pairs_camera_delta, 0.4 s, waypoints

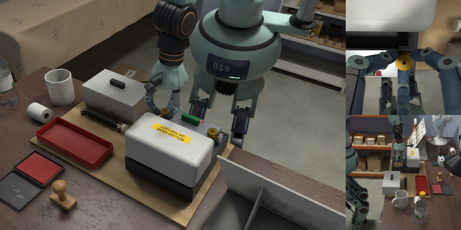R -19 -10 823, -10 80 59, -51 -55 66, 21, tips 0 -17 146, 17 10 147, -17 9 146. Base. Camera 648, 5 -76 -65

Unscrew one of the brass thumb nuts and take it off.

position x=+0 y=+0 z=+0 rotation rx=+4.6 ry=-40.2 rz=-29.4 grip=-15 thumb thumb_x=+0 thumb_y=+11 thumb_z=-5 index index_x=-14 index_y=-9 index_z=-7 middle middle_x=+13 middle_y=-6 middle_z=-7 | base forward=+0 left=+0 turn_left=+0.0
